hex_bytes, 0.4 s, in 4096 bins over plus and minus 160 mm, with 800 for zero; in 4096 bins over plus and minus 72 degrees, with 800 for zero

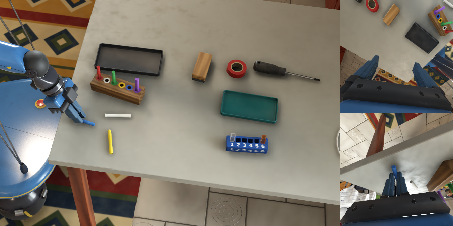R -217 1405 928, 47 87 -18, 35 0 94, 9. L 52 1153 1267, 2 100 -1, -96 1 -28, 94. Camera 1424, 3 83 56, 100 -4 0

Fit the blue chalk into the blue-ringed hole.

7DD8027BF800800800ECF800800800800800800000
